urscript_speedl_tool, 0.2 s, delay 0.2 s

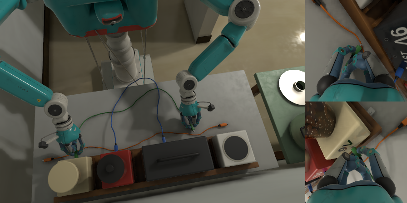R -293 773 62, 11 74 -66, -11 67 74, 0, tips 0 16 97, 11 0 124, 0 -16 74, -10 0 123. L 173 816 179, 21 76 -62, 24 -65 -72, 0, tips 0 -16 98, 10 0 124, 0 16 74, -11 0 124. Base. Camera 840, 0 94 33, 100 -1 0

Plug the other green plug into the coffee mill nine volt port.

speedl(in_tool([0.000, 0.000, 0.000, 0.00, 0.00, 0.00]), a=5) # right
rq_move(255) # right
set_thumb([0.000, 0.000, 0.000]) # right
set_index([0.000, 0.000, 0.000]) # right
set_middle([0.000, 0.000, 0.000]) # right
set_ring([0.000, 0.000, 0.000]) # right
speedl(in_tool([0.006, -0.078, -0.030, 0.08, -0.14, 0.17]), a=5) # left
rq_move(254) # left
set_thumb([0.000, 0.000, 0.000]) # left
set_index([0.000, 0.000, 0.000]) # left
set_middle([0.000, 0.000, 0.000]) # left
set_ring([0.000, 0.000, 0.000]) # left
set_base([0.000, 0.000, 0.00])
